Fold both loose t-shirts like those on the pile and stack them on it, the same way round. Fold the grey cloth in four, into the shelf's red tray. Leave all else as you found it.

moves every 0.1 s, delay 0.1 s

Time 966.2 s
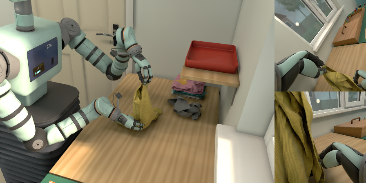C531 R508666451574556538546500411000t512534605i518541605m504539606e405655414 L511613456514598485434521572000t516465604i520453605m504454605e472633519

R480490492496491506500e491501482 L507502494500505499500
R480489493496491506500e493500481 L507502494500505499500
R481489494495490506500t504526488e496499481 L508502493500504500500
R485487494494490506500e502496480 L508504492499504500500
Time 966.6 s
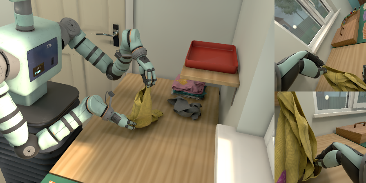C531 R499662448562565544558500418000t512535605i518540605m503539606e400656406 L514615453513598484439521577000t516465604i520453605m504454605e473633519

R489485494493489505500e506495482 L508505491499505499500
R490484495493489505500e507495486 L508506490499505499500
R490484496493489506500e507495489 L508506490499504499500
R490485496492489506500e508494490 L508506491499504499500
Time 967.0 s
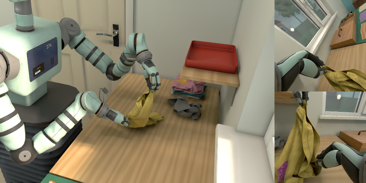C531 R493657445549574546570497429000t512536605i518540605m503540606e401655398 L518618449512598482445522581000t516465604i520453605m504454605e473632517

R490485496492489505500 L508506491499504499500
R489485496493489505500 L509506491499504500500
R489484496493489505500 L509506490499505500500
R490484496492489505500 L508506490499505499500
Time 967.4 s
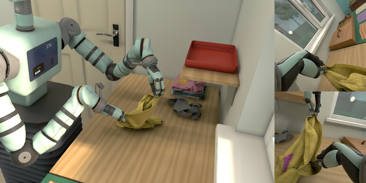C531 R488651443535583544582496443000t512536605i518540605m503540606e404653394 L523621444511597480450523584000t516465604i520453605m504454605e473632515

R492487497494491505500 L506505492499503499500
R495492499497495503500 L503502496
hold
R499499500
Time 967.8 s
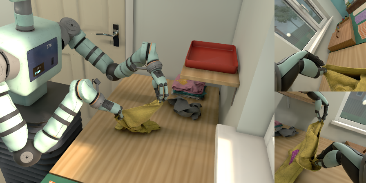C531 R485646442524588540589497454000t512536605i518540605m503540606e407651393 L526624441511597479455524586000t517465604i520453605m504454605e473631513

hold
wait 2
L499498500
R499499501
L498498500500501500500
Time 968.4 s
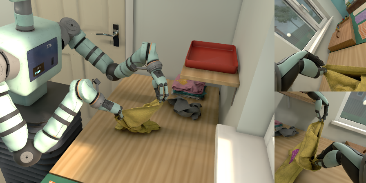C531 R485646442524588540589497454000t512536605i518540605m503540606e407651393 L526624441511597478455524586000t517465604i520453605m504454605e473631513

hold
L499498501
hold
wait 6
R499487496497502501500 L500508497499501499500e500502503
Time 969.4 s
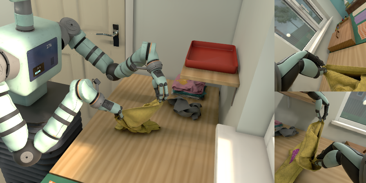C531 R485646442524588540589497454000t512536605i518540605m503540606e407651393 L526624441511597478455524586000t517465604i520453605m504454605e473631514

R498475492494503502500e517496511 L502519494499502499500e499503508
R498472492494503502500e522491506 L503523494499503499500e498504505
R498472493494503502500e525487502 L503522494499503499500
R497472492493503503500e525486503 L502522494499503500500
